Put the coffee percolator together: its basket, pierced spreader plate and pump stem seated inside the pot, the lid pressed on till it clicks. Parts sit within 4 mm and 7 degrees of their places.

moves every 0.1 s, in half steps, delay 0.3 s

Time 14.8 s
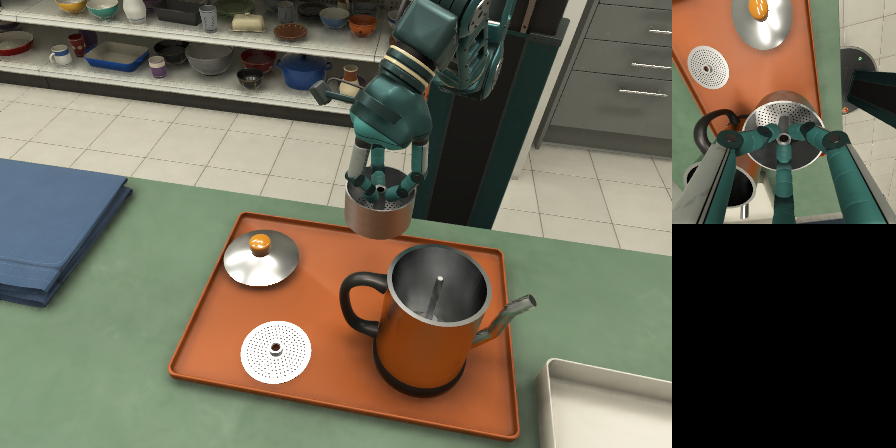C545 R517601370499600499580501560012t500486653i512507652m488507652e554588428

R539472401500494500500
R538488406500494500500
R534498414500494500500
R524504436500494500500
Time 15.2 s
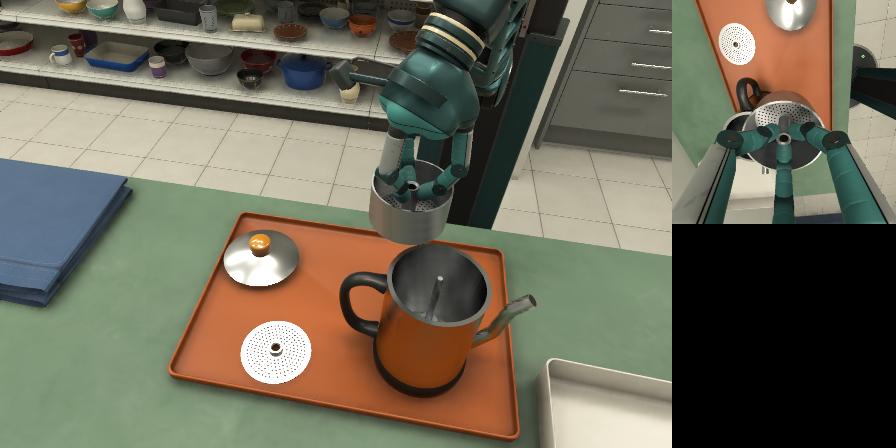C545 R524588353500600500576500565012t500486653i512507652m488507652e551580409

R517504459
R509502481497498499500
hold
R498500501
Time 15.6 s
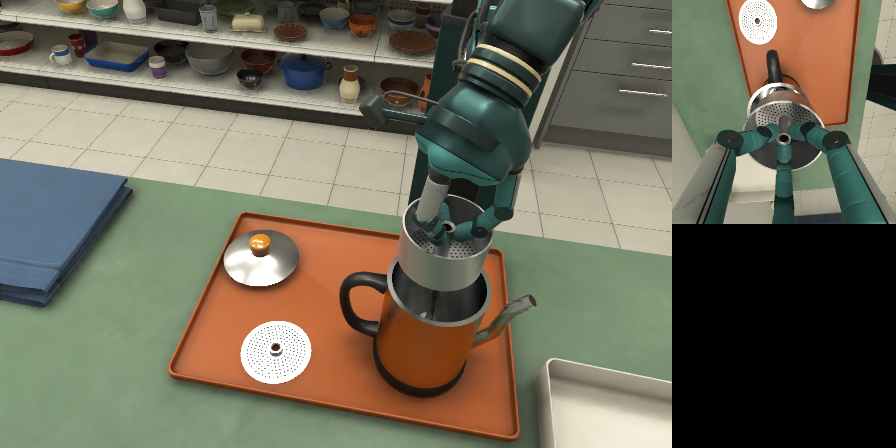C545 R530588337500600501574500568012t500486653i512507652m488507652e553574398

hold
hold
R500500500
hold
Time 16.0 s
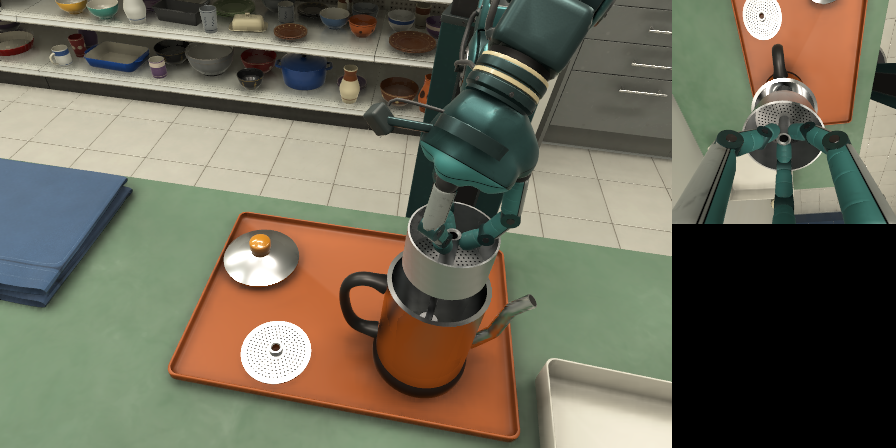C545 R531588336500600500573500568012t500486653i512507652m488507652e554573397

hold
R501514502499500503500
R501528502497500503500t500509495i490493494
R501532502
R500528500i490493494
R500534500i490492494
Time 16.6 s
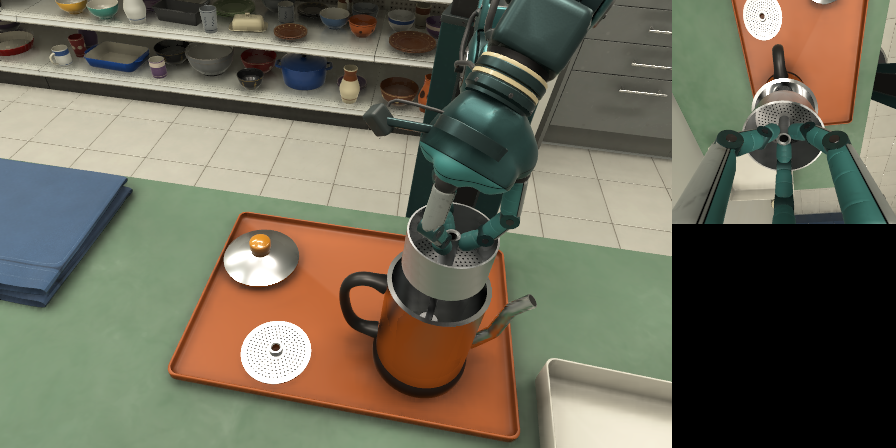C545 R531589336500600499573501568012t500486653i512507652m488507652e554574398

R500544500i490492494
R501554502i490492494
R501560502i490492494
R500558500i490492494
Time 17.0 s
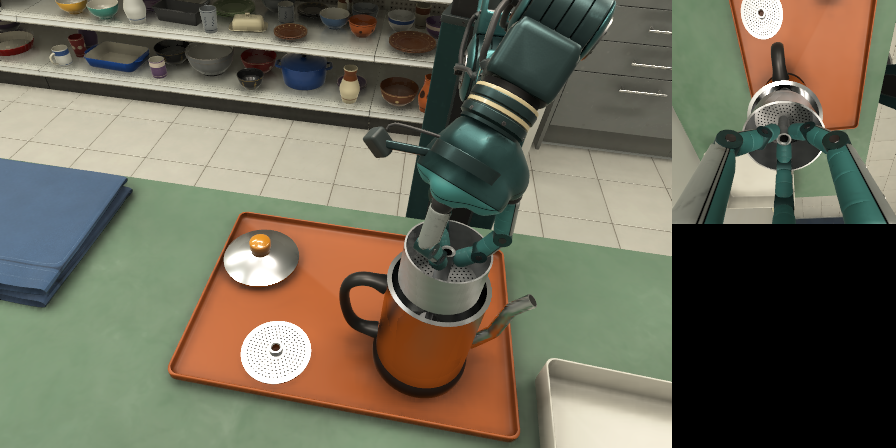C545 R531596336499600499573502568012t500486652i512507653m488507652e555577401

R500554500t500506497i492494496m507495496
R500544500t500502499i497498499m503498499
R500530500t500499500i501500500m499500500
R500514500t500499500i501501500m499501500
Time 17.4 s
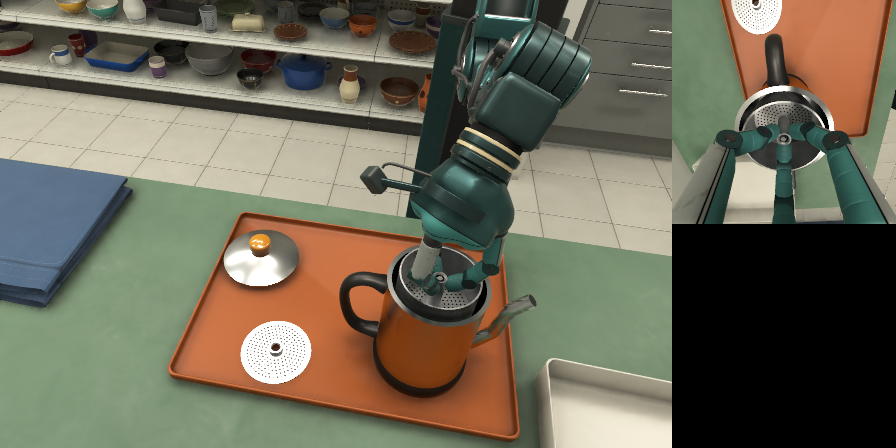C545 R531608336499600499573502568011t500486652i512507653m488507652e556580407

Rt500498500i502501500m498501500
Rt500498500m498501500
Rt500497500i503502500m497502500
hold
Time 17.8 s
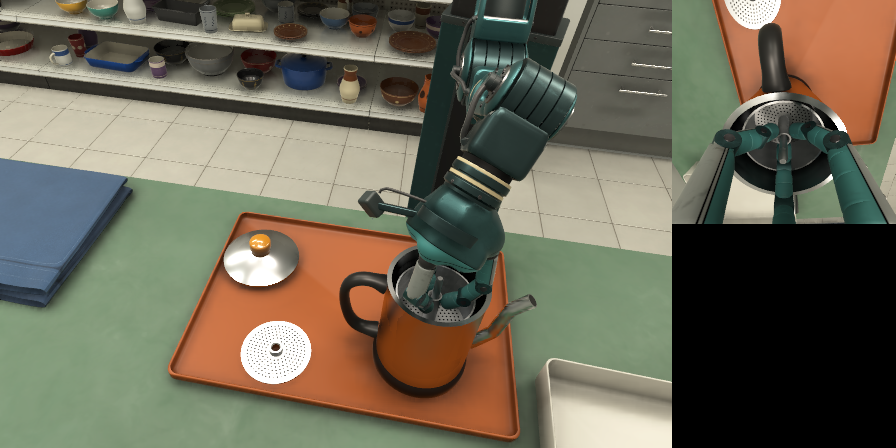C545 R531614336499600498573502568015t500484652i514508653m487508653e557581409

Rt500499500
R500496500
R503474501
R502450499i500500499
